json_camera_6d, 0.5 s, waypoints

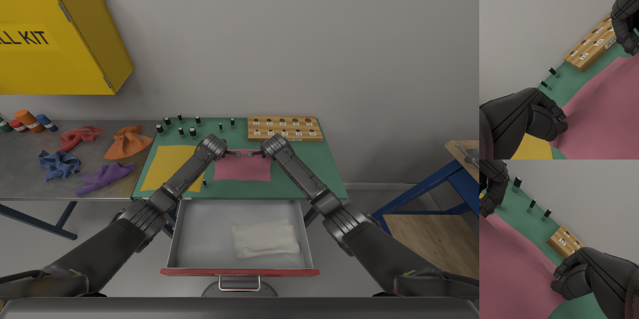R 102 -17 783, 0 58 82, 1 -82 58, 0, tips 13 36 103, 18 48 105, 3 49 105, -10 44 102, -24 46 92. L -70 -19 787, 0 57 82, -1 82 -57, 0, tips 13 -34 103, 18 -45 105, 3 -47 105, -11 -41 103, -23 -42 92. Base. Head 0 52. Camera 1496, 0 -61 -79
{"right": {"position": [0.102, -0.017, 0.783], "rotation": [-1.000, -0.006, 0.007, 0.009, -0.818, 0.576], "gripper": 0.000, "thumb": [0.013, 0.036, 0.103], "index": [0.018, 0.048, 0.105], "middle": [0.003, 0.049, 0.105], "ring": [-0.010, 0.044, 0.102], "little": [-0.024, 0.046, 0.092]}, "left": {"position": [-0.070, -0.019, 0.787], "rotation": [1.000, 0.005, -0.003, -0.006, 0.821, -0.571], "gripper": 0.000, "thumb": [0.013, -0.034, 0.103], "index": [0.018, -0.045, 0.105], "middle": [0.003, -0.047, 0.105], "ring": [-0.011, -0.041, 0.103], "little": [-0.023, -0.042, 0.092]}, "base": [0.000, 0.000, 0.000], "head": [0.000, 0.908]}

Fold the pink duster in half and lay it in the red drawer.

{"right": {"position": [0.112, -0.031, 0.750], "rotation": [-1.000, -0.005, 0.006, 0.008, -0.807, 0.590], "gripper": 0.000, "thumb": [0.014, 0.045, 0.099], "index": [0.017, 0.042, 0.103], "middle": [0.004, 0.046, 0.104], "ring": [-0.010, 0.044, 0.102], "little": [-0.024, 0.046, 0.092]}, "left": {"position": [-0.060, -0.032, 0.753], "rotation": [1.000, 0.005, -0.003, -0.006, 0.807, -0.590], "gripper": 0.000, "thumb": [0.014, -0.046, 0.098], "index": [0.017, -0.037, 0.102], "middle": [0.004, -0.044, 0.104], "ring": [-0.010, -0.042, 0.103], "little": [-0.023, -0.043, 0.092]}, "base": [0.000, 0.000, 0.000], "head": [-0.013, 0.909]}
